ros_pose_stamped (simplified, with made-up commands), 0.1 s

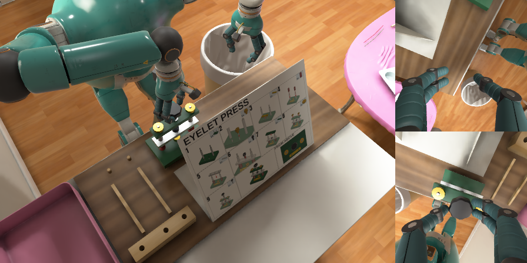R 416 -49 205, 0 1 -100, 40 -92 -1, 42, tips 0 -32 146, 12 27 146, -12 28 147. L 374 232 214, 0 0 -100, -93 -37 0, 46, tips 0 32 145, 12 -31 146, -12 -31 146. Base. Camera 834 -287 900, -40 31 -86, 60 80 1
right_pose: {position: {x: 0.4156, y: -0.0487, z: 0.2050}, orientation: {x: -0.979, y: -0.204, z: -0.002, w: 0.004}}
right_gripper: {position: 0.0423}
right_thumb: {thumb_x: 0.0000, thumb_y: -0.0320, thumb_z: 0.1458}
right_index: {index_x: 0.0115, index_y: 0.0270, index_z: 0.1464}
right_middle: {middle_x: -0.0115, middle_y: 0.0277, middle_z: 0.1469}
left_pose: {position: {x: 0.3742, y: 0.2317, z: 0.2142}, orientation: {x: -0.828, y: 0.561, z: -0.001, w: 0.002}}
left_gripper: {position: 0.0458}
left_thumb: {thumb_x: 0.0000, thumb_y: 0.0318, thumb_z: 0.1449}
left_index: {index_x: 0.0115, index_y: -0.0313, index_z: 0.1465}
left_middle: {middle_x: -0.0115, middle_y: -0.0310, middle_z: 0.1465}
base: {forward: 0.0000, left: 0.0000, turn_left: 0.000}

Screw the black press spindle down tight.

right_pose: {position: {x: 0.4146, y: -0.0517, z: 0.2200}, orientation: {x: -0.979, y: -0.204, z: -0.001, w: 0.004}}
right_gripper: {position: 0.0512}
right_thumb: {thumb_x: 0.0000, thumb_y: -0.0370, thumb_z: 0.1458}
right_index: {index_x: 0.0115, index_y: 0.0330, index_z: 0.1464}
right_middle: {middle_x: -0.0115, middle_y: 0.0337, middle_z: 0.1469}
left_pose: {position: {x: 0.3740, y: 0.2317, z: 0.2142}, orientation: {x: -0.828, y: 0.561, z: -0.001, w: 0.002}}
left_gripper: {position: 0.0462}
left_thumb: {thumb_x: 0.0000, thumb_y: 0.0312, thumb_z: 0.1450}
left_index: {index_x: 0.0115, index_y: -0.0312, index_z: 0.1464}
left_middle: {middle_x: -0.0115, middle_y: -0.0309, middle_z: 0.1464}
